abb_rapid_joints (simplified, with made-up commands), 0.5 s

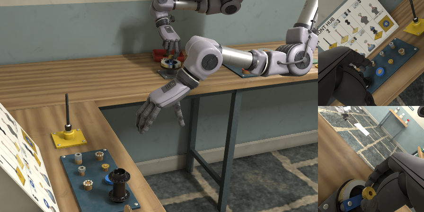R joints 5 34 88 73 -106 -108, 353 -381 872, 2 7 -100, -39 92 6, 21, tips 15 27 124, 22 63 125, 5 64 125, -12 43 56, -28 40 51. L joints 22 22 83 23 -68 -3, 593 424 960, 0 0 -100, -100 0 0, 96, tips 15 12 123, 26 -105 124, 5 -106 125, -16 -106 122, -40 -102 103. Torso joints 570. Base. Camera 859 1470 1524, -22 -88 -43, -97 22 5
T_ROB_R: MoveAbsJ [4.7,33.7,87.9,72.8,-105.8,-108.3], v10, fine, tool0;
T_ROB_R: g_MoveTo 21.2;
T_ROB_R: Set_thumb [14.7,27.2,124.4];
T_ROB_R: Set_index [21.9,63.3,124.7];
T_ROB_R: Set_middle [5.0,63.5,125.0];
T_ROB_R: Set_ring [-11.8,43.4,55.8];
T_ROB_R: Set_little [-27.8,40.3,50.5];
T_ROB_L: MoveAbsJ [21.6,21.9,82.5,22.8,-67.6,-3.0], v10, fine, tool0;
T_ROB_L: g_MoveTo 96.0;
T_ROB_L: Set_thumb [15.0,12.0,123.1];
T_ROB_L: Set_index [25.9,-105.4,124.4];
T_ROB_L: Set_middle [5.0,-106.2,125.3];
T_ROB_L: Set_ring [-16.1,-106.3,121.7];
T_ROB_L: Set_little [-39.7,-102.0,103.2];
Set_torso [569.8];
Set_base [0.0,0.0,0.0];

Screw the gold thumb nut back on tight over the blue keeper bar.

T_ROB_R: MoveAbsJ [5.0,32.9,86.8,71.7,-105.7,-109.2], v20, fine, tool0;
T_ROB_R: g_MoveTo 5.7;
T_ROB_R: Set_thumb [15.9,42.0,120.4];
T_ROB_R: Set_index [21.5,57.7,123.2];
T_ROB_R: Set_middle [5.0,55.2,121.7];
T_ROB_R: Set_ring [-11.7,43.4,55.9];
T_ROB_R: Set_little [-27.5,39.9,50.9];
T_ROB_L: MoveAbsJ [21.6,21.9,82.5,22.9,-67.6,-3.0], v10, fine, tool0;
Set_base [-0.1,0.0,0.0];
